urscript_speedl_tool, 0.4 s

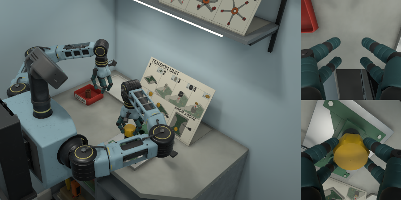R -29 1039 1235, 0 100 0, -98 0 20, 36, tips 19 -26 130, 19 26 130, -19 26 130, -19 -26 130. L -181 996 1494, 0 100 0, 70 0 -71, 32, tips 19 24 131, 19 -24 131, -19 -24 131, -19 25 131. Base. Camera 1954, 3 58 82, 100 -6 0

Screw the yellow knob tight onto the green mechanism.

speedl(in_tool([0.000, 0.000, 0.000, 0.00, 0.00, 0.93]), a=5) # right
rq_move(172) # right
set_thumb([0.000, -0.058, 0.018]) # right
set_index([-0.003, 0.093, 0.040]) # right
set_middle([-0.003, 0.091, 0.038]) # right
set_ring([-0.003, -0.091, 0.040]) # right
speedl(in_tool([0.000, 0.000, 0.000, 0.00, 0.00, 0.00]), a=5) # left
rq_move(183) # left
set_thumb([0.000, 0.000, 0.000]) # left
set_index([0.000, 0.000, 0.000]) # left
set_middle([0.000, 0.000, 0.000]) # left
set_ring([0.000, 0.000, 0.000]) # left
set_base([0.000, 0.000, 0.000])
